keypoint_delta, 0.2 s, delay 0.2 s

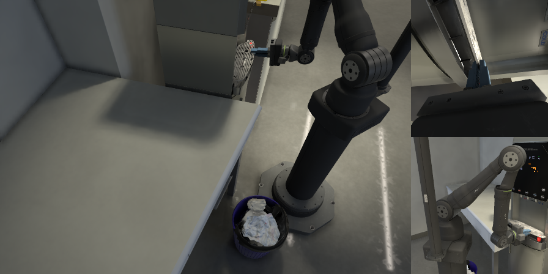R 218 783 1083, -96 14 25, -14 -99 4, 4. Camera 879, 0 79 61, 100 0 0

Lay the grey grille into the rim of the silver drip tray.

R495504501506520499503530500
